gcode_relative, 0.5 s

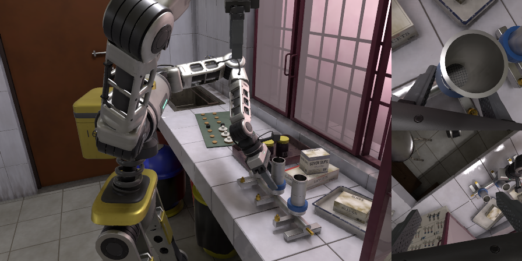R 303 -158 1396, 0 0 -100, 0 100 0, 110. L 450 70 919, 54 -15 -83, -27 -96 0, 58. Base. Camera 267 -850 1506, -7 91 -40, 100 6 -4

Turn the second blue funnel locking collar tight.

T2 G91 G1 X0.2 Y-4.6 Z-0.4 A-0.2 B-0.3 C38.7 S73.2
